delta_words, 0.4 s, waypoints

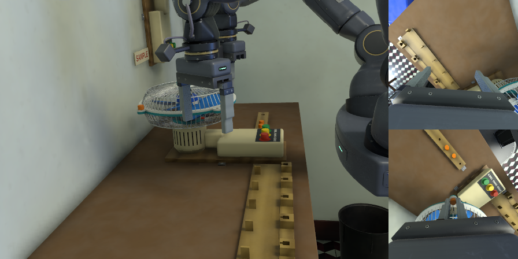R 77 235 1097, 0 100 0, 63 0 -78, 14. L 6 226 735, 0 100 0, -62 0 78, 110. Base. Camera 407, -2 31 95, 100 8 0

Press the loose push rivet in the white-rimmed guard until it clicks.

R right 1 up 3 tipaway 0 open 15 L right 0 B500500500
